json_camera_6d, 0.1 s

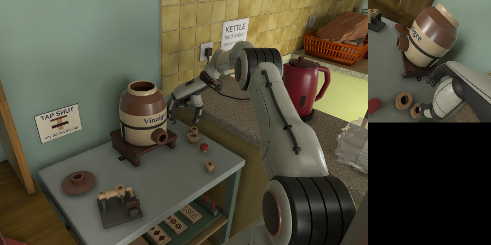R 2 -15 1218, -4 83 56, -100 -6 1, 67, tips 22 22 177, 34 111 178, 9 111 178, -14 57 93, -30 55 84. Base. Camera 699, 4 -86 -52
{"arm": {"position": [0.002, -0.015, 1.218], "rotation": [-0.041, 0.559, -0.828, -0.998, -0.057, 0.012], "gripper": 0.067, "thumb": [0.022, 0.022, 0.177], "index": [0.034, 0.111, 0.178], "middle": [0.009, 0.111, 0.178], "ring": [-0.014, 0.057, 0.093], "little": [-0.030, 0.055, 0.084]}, "base": [0.000, 0.000, 0.000]}

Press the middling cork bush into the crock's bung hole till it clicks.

{"arm": {"position": [0.029, -0.011, 1.216], "rotation": [-0.002, 0.656, -0.755, -0.999, -0.034, -0.027], "gripper": 0.067, "thumb": [0.022, 0.022, 0.177], "index": [0.034, 0.111, 0.178], "middle": [0.009, 0.110, 0.178], "ring": [-0.015, 0.057, 0.093], "little": [-0.030, 0.055, 0.084]}, "base": [0.000, 0.000, 0.000]}
